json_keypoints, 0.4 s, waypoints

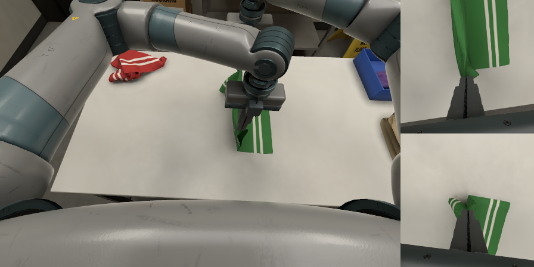R 657 -144 965, 0 0 -100, -7 -100 0, 2. L 397 -126 966, 0 0 -100, -7 -100 0, 2. Base. Head 0 63. Camera 120 -3 1460, 45 0 -89, 0 -100 0
{"right": {"points": [656.8, -143.8, 1084.9, 657.5, -133.5, 964.8, 656.0, -155.2, 964.9]}, "left": {"points": [397.2, -125.9, 1085.5, 396.6, -136.6, 965.5, 398.2, -114.5, 965.6]}, "base": [0.0, 0.0, 0.000], "head": [0.001, 1.097]}

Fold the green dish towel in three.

{"right": {"points": [657.0, -149.3, 1090.2, 657.4, -138.8, 970.1, 655.8, -161.6, 970.2]}, "left": {"points": [397.5, -131.8, 1091.1, 396.8, -142.6, 971.1, 398.3, -121.3, 971.0]}}
